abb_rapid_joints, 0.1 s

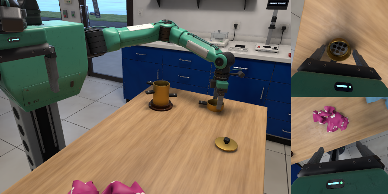R joints 119 48 -89 110 -64 104 -114, 489 -212 329, 0 0 -100, 0 -100 0, 110. L joints 107 72 -121 84 97 -75 42, 566 587 37, 0 -1 -100, 55 -84 1, 93. Torso joints 587. Base. Camera 900 -332 497, -59 68 -43, 75 66 0
T_ROB_R: MoveAbsJ [118.6,47.5,-89.2,109.7,-64.0,103.6,-114.5], vmax, fine, tool0;
T_ROB_R: g_MoveTo 110.0;
T_ROB_L: MoveAbsJ [107.1,72.4,-121.5,83.9,97.5,-75.2,42.4], vmax, fine, tool0;
T_ROB_L: g_MoveTo 93.1;
Set_torso [586.8];
Set_base [0.0,0.0,0.0];

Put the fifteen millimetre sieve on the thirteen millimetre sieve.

T_ROB_L: MoveAbsJ [106.4,72.4,-121.5,83.6,97.5,-74.6,42.1], vmax, fine, tool0;
T_ROB_L: g_MoveTo 89.6;
Set_base [-0.1,0.0,0.0];
